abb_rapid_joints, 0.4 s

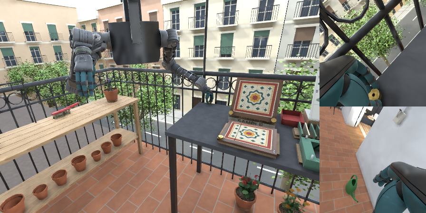R joints 33 26 -14 116 25 -104 23, 557 -244 375, 0 0 -100, 100 0 0, 96, tips 15 -12 123, 21 106 124, 4 106 125, -13 107 122. L joints -56 6 38 113 -4 -69 96, 10 593 20, -1 0 -100, 43 -90 0, 19, tips 16 -31 124, 24 -65 125, 7 -64 125, -10 -40 61. Torso joints 487. Base. Camera 1234 -112 533, -91 19 -36, 23 97 -6
T_ROB_R: MoveAbsJ [33.1,26.1,-13.9,115.7,25.0,-103.6,23.3], vmax, fine, tool0;
T_ROB_R: g_MoveTo 96.0;
T_ROB_R: Set_thumb [15.0,-12.0,123.1];
T_ROB_R: Set_index [21.1,105.6,124.2];
T_ROB_R: Set_middle [4.0,106.3,125.3];
T_ROB_R: Set_ring [-12.5,106.7,121.6];
T_ROB_L: MoveAbsJ [-56.1,5.6,37.9,113.3,-3.7,-69.0,96.2], vmax, fine, tool0;
T_ROB_L: g_MoveTo 18.9;
T_ROB_L: Set_thumb [15.9,-30.7,123.6];
T_ROB_L: Set_index [23.6,-64.7,125.0];
T_ROB_L: Set_middle [6.6,-64.5,125.0];
T_ROB_L: Set_ring [-10.1,-40.2,61.2];
Set_torso [487.1];
Set_base [0.0,0.0,0.0];

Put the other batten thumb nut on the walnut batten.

T_ROB_R: MoveAbsJ [33.3,26.1,-13.9,115.6,25.0,-103.6,23.3], vmax, fine, tool0;
T_ROB_L: MoveAbsJ [-57.7,5.5,38.3,121.2,-2.7,-75.6,96.1], vmax, fine, tool0;
T_ROB_L: g_MoveTo 4.2;
T_ROB_L: Set_thumb [16.9,-48.5,117.7];
T_ROB_L: Set_index [22.5,-57.0,122.8];
T_ROB_L: Set_middle [6.0,-53.5,121.0];
T_ROB_L: Set_ring [-10.1,-41.2,57.3];
